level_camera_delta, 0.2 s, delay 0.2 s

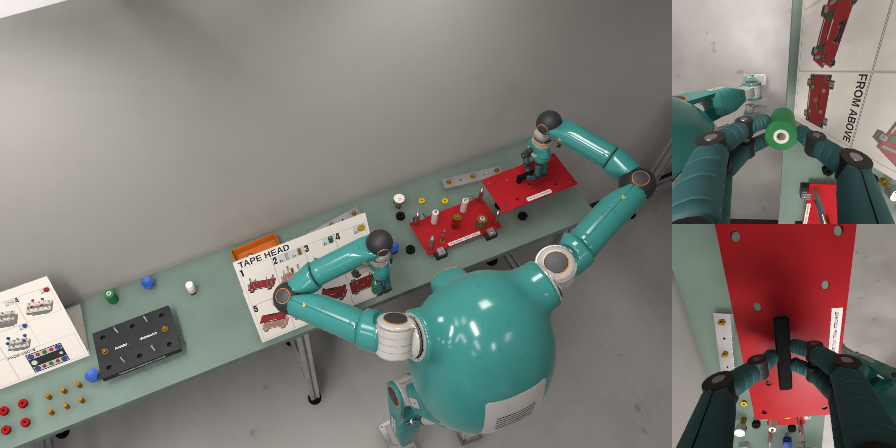R 572 1576 1226, 0 100 0, 38 0 -92, 9, tips 0 -14 145, 12 12 146, -12 12 146. L 64 1625 859, -1 100 1, -39 -1 92, 24, tips 0 20 145, 12 -22 147, -12 -21 146. Base. Camera 2639, -3 83 55, 100 4 0

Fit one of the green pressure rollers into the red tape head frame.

R500498500500500500491t500538473i500466478m500468481 L500500500500500500485t500486495i500513496m500513496 B493437500
